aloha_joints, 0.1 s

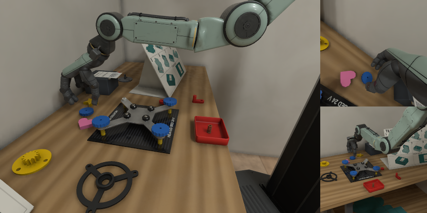R joints 15 33 61 -2 -57 4, 776 -180 55, 0 0 -100, 95 -32 0, 58, tips 19 18 148, 31 95 150, 8 94 149, -13 48 79. Torso joints 664. Camera 611 375 317, -16 -86 -48, -99 17 2
[0.269, 0.572, 1.071, -0.042, -0.998, 0.064, 0.50, 0.019, 0.018, 0.148, 0.031, 0.095, 0.150, 0.008, 0.094, 0.149, -0.013, 0.048, 0.079, 0.664]

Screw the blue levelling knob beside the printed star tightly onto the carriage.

[0.269, 0.572, 1.057, -0.042, -0.983, 0.065, 0.50, 0.019, 0.018, 0.148, 0.031, 0.095, 0.150, 0.008, 0.094, 0.149, -0.013, 0.048, 0.079, 0.664]
